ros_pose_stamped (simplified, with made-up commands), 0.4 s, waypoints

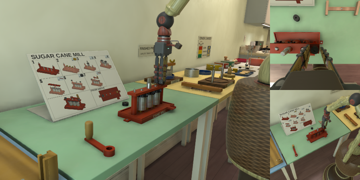R 516 118 150, 0 0 -100, 12 -99 0, 41. Base. Camera -101 991 355, 65 -72 -25, -73 -68 3
pose: {position: {x: 0.5161, y: 0.1178, z: 0.1496}, orientation: {x: 0.998, y: 0.060, z: 0.000, w: 0.001}}
gripper: {position: 0.0409}
base: {forward: 0.0000, left: 0.0000, turn_left: 0.000}

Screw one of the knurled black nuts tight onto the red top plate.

pose: {position: {x: 0.5158, y: 0.1190, z: 0.1494}, orientation: {x: 0.884, y: 0.467, z: -0.001, w: 0.001}}
base: {forward: 0.0001, left: -0.0001, turn_left: 0.000}
